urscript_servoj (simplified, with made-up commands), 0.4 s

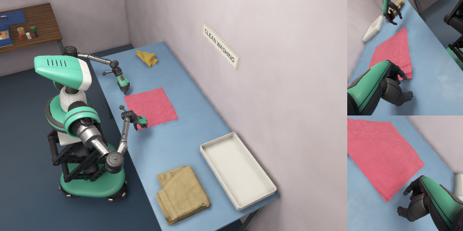R joints 65 74 -65 140 54 -73 53, 397 -178 861, -12 -4 -99, 96 25 -12, 20, tips 15 23 124, 15 71 126, 7 43 74, -10 41 66, -22 39 59. L joints 57 81 -60 121 105 -55 -48, 404 221 837, 0 0 -100, -24 97 0, 19, tips 15 -23 124, 16 -71 126, 6 -43 75, -10 -41 66, -22 -39 59. Torso joints 202. Base. Camera 124 -1248 2320, 28 57 -77, 91 -42 2
right: servoj([1.1288, 1.2900, -1.1279, 2.4506, 0.9344, -1.2664, 0.9212])
right: rq_move(203)
right: set_thumb([0.015, 0.023, 0.124])
right: set_index([0.015, 0.071, 0.126])
right: set_middle([0.007, 0.043, 0.074])
right: set_ring([-0.010, 0.041, 0.066])
right: set_little([-0.022, 0.039, 0.059])
left: servoj([0.9940, 1.4175, -1.0387, 2.1077, 1.8343, -0.9575, -0.8357])
left: rq_move(203)
left: set_thumb([0.015, -0.023, 0.124])
left: set_index([0.016, -0.071, 0.126])
left: set_middle([0.006, -0.043, 0.075])
left: set_ring([-0.010, -0.041, 0.066])
left: set_little([-0.022, -0.039, 0.059])
set_torso([0.202])
set_base([0.000, 0.000, 0.0000])

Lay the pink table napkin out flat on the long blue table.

right: servoj([1.1456, 1.3106, -1.1027, 2.4328, 0.9784, -1.2539, 0.8885])
right: set_thumb([0.015, 0.022, 0.124])
right: set_middle([0.007, 0.044, 0.074])
right: set_little([-0.021, 0.039, 0.060])
left: servoj([1.0122, 1.4302, -1.0182, 2.1144, 1.8464, -0.9747, -0.8027])
left: set_index([0.015, -0.071, 0.126])
left: set_little([-0.021, -0.040, 0.059])
set_base([0.000, 0.000, -0.0002])
